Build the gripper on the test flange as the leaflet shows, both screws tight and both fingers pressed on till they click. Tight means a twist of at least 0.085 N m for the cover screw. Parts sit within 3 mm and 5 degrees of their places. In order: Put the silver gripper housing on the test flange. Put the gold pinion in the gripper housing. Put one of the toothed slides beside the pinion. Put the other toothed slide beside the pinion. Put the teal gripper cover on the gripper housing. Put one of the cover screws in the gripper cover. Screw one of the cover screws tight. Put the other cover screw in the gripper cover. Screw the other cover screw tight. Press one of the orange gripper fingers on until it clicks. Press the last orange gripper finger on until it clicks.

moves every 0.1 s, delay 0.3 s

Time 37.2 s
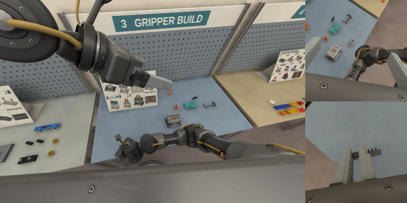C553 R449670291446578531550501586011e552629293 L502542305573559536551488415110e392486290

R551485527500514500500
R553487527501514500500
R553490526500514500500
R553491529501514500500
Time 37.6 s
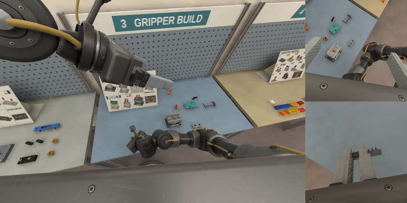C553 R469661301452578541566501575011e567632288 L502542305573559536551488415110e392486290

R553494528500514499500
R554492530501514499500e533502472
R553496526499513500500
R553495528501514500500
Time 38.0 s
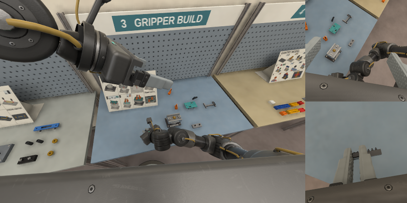C553 R490658312461577550579501562011e583635279 L502542305573559536551488415110e392486290

R554498528501514500500
R556499531501515499500
R555505526499515500500
R549505524500516500500e521493492
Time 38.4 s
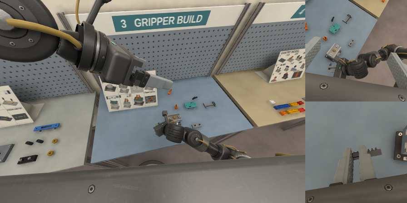C553 R511656322471578556589501546011e594637265 L502542305573559536551488415110e392486290

R540508520501514500500e537480519
R526508515501511499500e545468544
R514512506499507500500e535468544
R507509502499505500500e522476532
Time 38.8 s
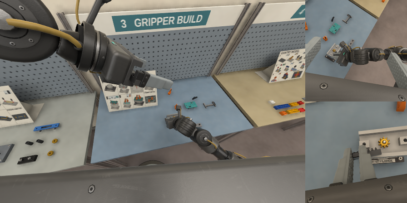C553 R531657332482577561596501527011e599637254 L502542305573559536551488415110e392486290

hold
hold
hold
hold
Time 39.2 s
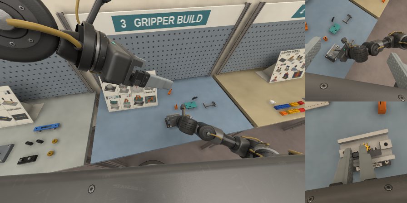C554 R536661335489578562598500518011e614625270 L502542305573559536551488415110e391486289

R501500501
hold
hold
hold
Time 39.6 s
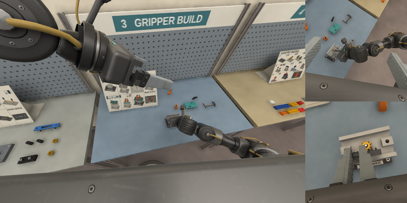C553 R536661335489578562598500518011e614625271 L502542305573559536551488415110e392486290

R500500499
R500502500
R500504501
R500505501500499500500
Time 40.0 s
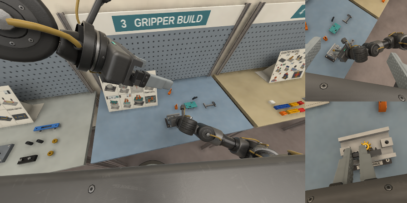C553 R536661335489578562598500518011e614625270 L502542305573559536551488415110e392486290

R500505501e503494507
R500506499e504492510
R500505500e505490514
R500507499e504491513
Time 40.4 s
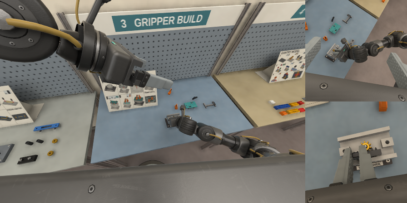C553 R536662335488578562598500519011e615624271 L502542305573559536551488415110e392486289

R500505501e503492512
R500506499e502493510
R500504500e501495507
Re500497504
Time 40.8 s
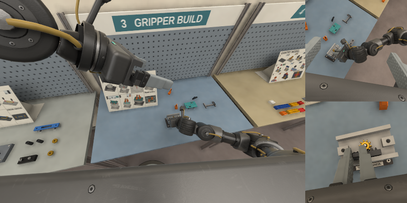C553 R536665335488578562598500519011e617620276 L502542305573559536551488415110e392486290

hold
hold
hold
R500502499499500500515
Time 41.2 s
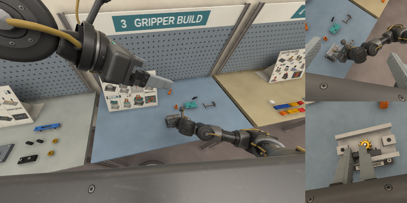C553 R536665335488577562598500519011e618618280 L502542305573559536551489415110e392486290

R501501499499500499509
hold
R500499501500500500500
hold
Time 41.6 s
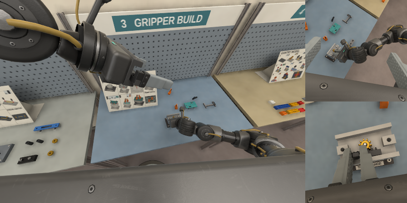C553 R536666335488578562598500519020e617619279 L502542305573559536551488415110e392486290

hold
R500499500
Re502494508
Re502494508
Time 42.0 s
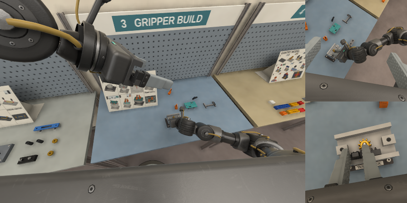C553 R537666335488578561598500519020e617620276 L502542305573559536551488415110e392486290

Re501496505
Re500501499
R500500499e500500499
Re500500500
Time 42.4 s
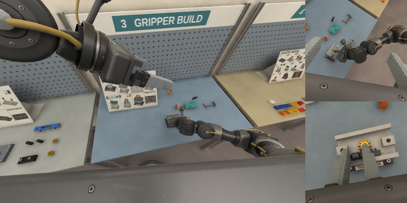C553 R537665335488578562598500519020e617619279 L502542305573559536551488415110e392486290

Re500500500
Re500500500
R500499500
R499496500
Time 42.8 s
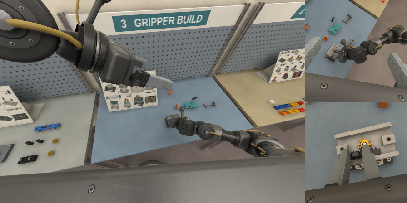C553 R537666335488578561598500519020e617619278 L502542305573559536551488415110e392486290

R499491500
R498486499e484526468
R499483500500501500500e476532459
R503485503501505500500e488513488
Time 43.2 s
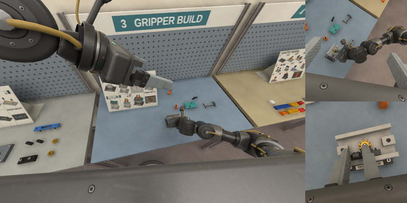C553 R536665335488578562598500519020e617620277 L502542305573559536551488415110e392486290

R507488507502510500500
R513491516503516500500
R517497520503519500500
R520501523503520500500
